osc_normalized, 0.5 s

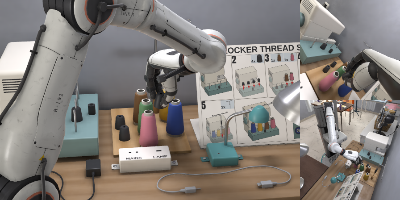R 679 -124 151, 31 16 -94, 67 66 33, 20, tips 22 44 176, 33 84 178, 9 86 178, -14 58 81, -31 58 73. Base. Camera -580 -393 746, 88 21 -43, 23 -97 -1

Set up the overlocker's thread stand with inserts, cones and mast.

[0.251, 0.638, 0.170, 0.001, -0.011, 0.099, 0.93, 0.000, 0.000, 0.000, -0.002, -0.008, -0.003, 0.000, 0.000, 0.000, -0.003, 0.015, -0.009, -0.001, 0.004, -0.006, 0.000, 0.000, 0.000]
